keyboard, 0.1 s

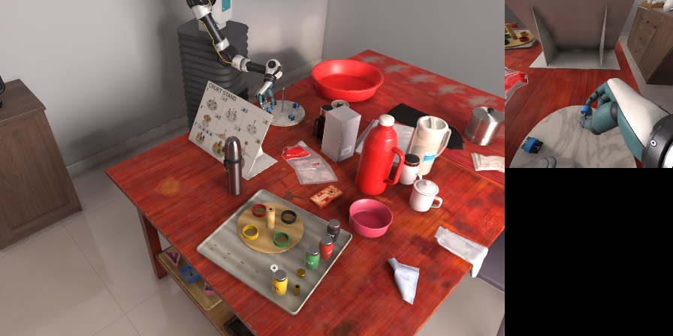R 80 1060 1759, 28 81 -52, -88 0 -48, 16, tips 15 25 124, 15 68 126, 7 44 65, -10 42 58, -22 41 52. Base. Camera 1124, 0 64 77, 100 0 0

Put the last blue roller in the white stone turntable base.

> f4 x15
